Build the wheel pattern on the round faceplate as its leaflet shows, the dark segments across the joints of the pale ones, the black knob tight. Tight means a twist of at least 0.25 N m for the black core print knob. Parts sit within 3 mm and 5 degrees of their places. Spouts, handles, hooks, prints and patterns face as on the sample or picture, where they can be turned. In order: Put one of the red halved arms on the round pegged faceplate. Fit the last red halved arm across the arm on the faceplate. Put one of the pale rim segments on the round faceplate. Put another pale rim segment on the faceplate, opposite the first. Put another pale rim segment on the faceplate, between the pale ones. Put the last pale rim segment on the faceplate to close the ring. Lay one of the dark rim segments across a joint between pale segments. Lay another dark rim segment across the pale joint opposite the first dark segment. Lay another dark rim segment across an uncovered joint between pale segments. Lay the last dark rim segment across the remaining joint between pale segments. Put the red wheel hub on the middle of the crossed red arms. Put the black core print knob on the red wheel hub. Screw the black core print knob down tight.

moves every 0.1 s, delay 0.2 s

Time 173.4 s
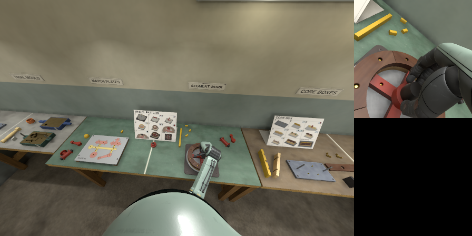C545 R552713364501600501496499600036t519529649i531583650m508584650r486548580e512666261 E491545

R500500500499465501500
R500500500500462500500
R500500500500460500500
R500500500499459500500
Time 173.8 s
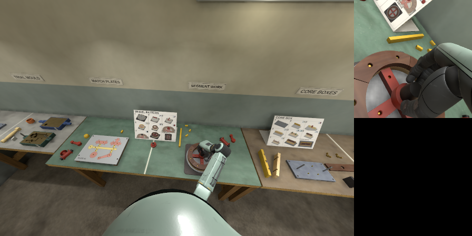C545 R552713363501600501445500584035t519529649i531583650m508583650r486548580e522661271 E491545

R500500500498459500500
R500500500499458500500
R500499500499457500500
R500499499498458500500
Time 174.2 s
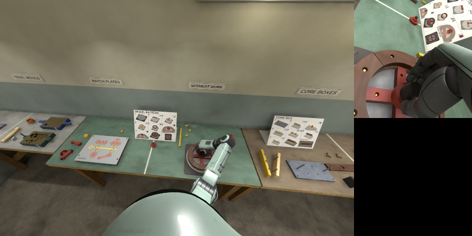C545 R553714363500600502404500527035t519529649i531583650m508583650r486548580e533651287 E491545

R499499500498459500500
R499499500499463500500
R499499500499468500500
R500499499499478499500
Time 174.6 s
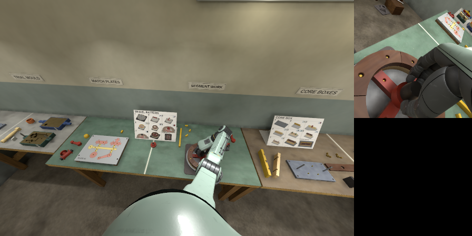C545 R552713363499600501403500474035t519529649i531583650m508583650r486548580e538636304 E491545

R500499499499491499500
hold
R500500500500500500500
hold
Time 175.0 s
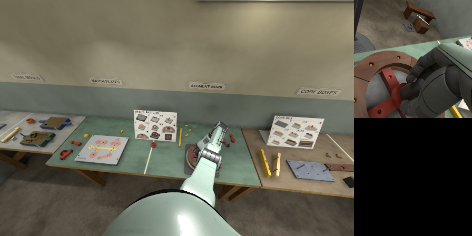C545 R552713363499600500410500455035t519529649i531583650m508583650r486548580e538631310 E491545

R500500500
Rt500504500i500495500m500497500
Rt500506500i500494500m500495500
R500500500500501500500
R500500500500502500500t500502499i500498499m500501500
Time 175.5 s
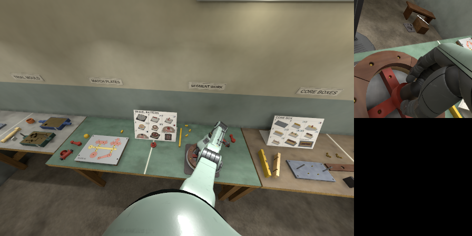C545 R552713363499600500410500455031t519530649i531580650m508581650r486548580e538631310 E491545

R500500500500505500500t501508498i499496498m500499499r500500499
R500500500500512500500t501513497i499493498m500496498r500500496
R500499500500522500500t502514497m500494498
R499499500500532500500t502511498m500496499r500500496
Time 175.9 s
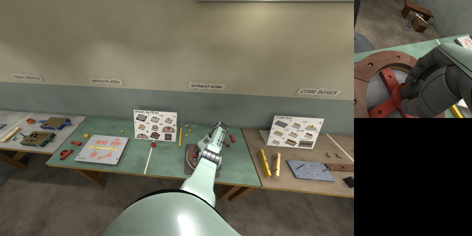C545 R553713363499600500408500461029t519531649i531579650m508581649r486548579e538633307 E491545

R499499499500539500500r500500497
R499500499500541500500t501512497i498493498r500500497
R499500500501542500500t502514497i498492498m499496499r500501497
R500500500501543500500t502516496m499495498r500501497
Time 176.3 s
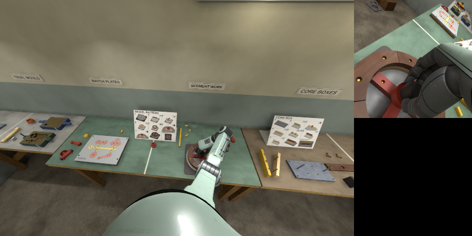C545 R552713363500600500402500520028t519532649i531579650m508580649r487548574e535647292 E491545

R499500500501542500500r500501497
R499500500500542500500t502515496i499491498r500501497
R500500500500541500500r500501497
R500500501500539499500
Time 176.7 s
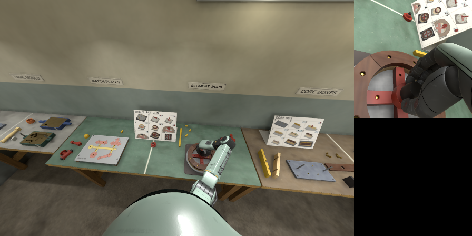C545 R552713363500600500428500570028t519532649i531579650m507579649r486549571e525659275 E491545

R499500501500537499500r500501498
R500500500501534499500
R500500500501532499500
R500500501500531499500
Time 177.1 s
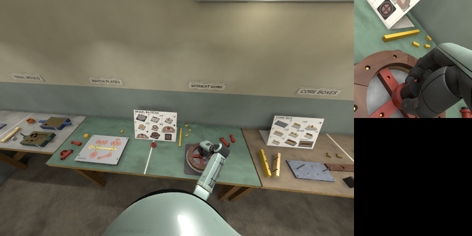C545 R552713363500600500486500599027t519532649i531578650m507579649r486551567e514665263 E491545

R500500501500529500500
R500500501500528500500
R500500501500528499500
R500500500500528499500
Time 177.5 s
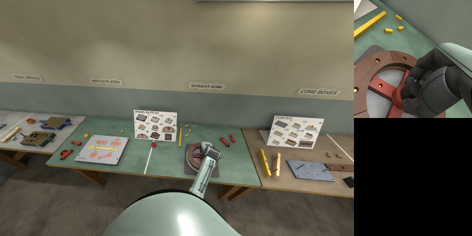C545 R552714363500600500526500597027t519532649i531578650m507579649r486551567e508667257 E491545

R500499500500528500500
R501500501499529500500
R501500500499530500500
R500500500500530500500
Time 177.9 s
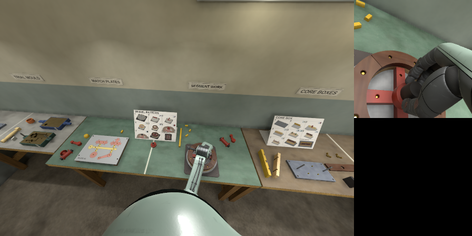C545 R552714363500600500569500573027t518532649i531578650m507579649r486551567e506667258 E491545

R500500500499532500500
R501500500499534500500t505515496r500501500
R501500500499536500500
R500500500499538500500
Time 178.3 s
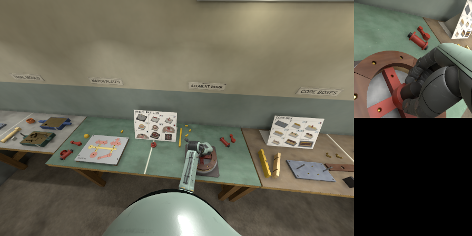C545 R552714363500600500592500538027t516533648i531578650m507579649r486551567e505665266 E491545

R500500500499540500500t508515496
R501500500499542500500
R501500500499541500500t511515497i497491497
R501499502500535500500
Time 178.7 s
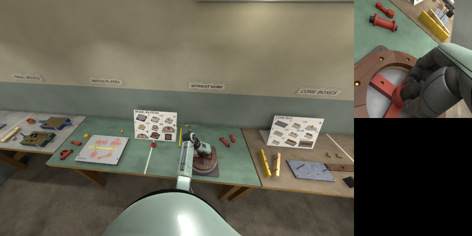C545 R552714363500600500596500472026t513533648i532578650m507578648r486552567e507659283 E491545

R501500501499527501500t511516497m500498500
R501499500499515501500
hold
R500500499
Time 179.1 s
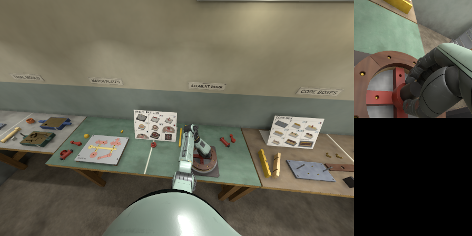C545 R552713363501600500578499438027t518532648i531578650m507579649r486552567e510652295 E491545

hold
Rt505511498i499494499m500497499
Rt501503500i500498500m500499500
R500500499501497501500t500499500i500501500m500501500
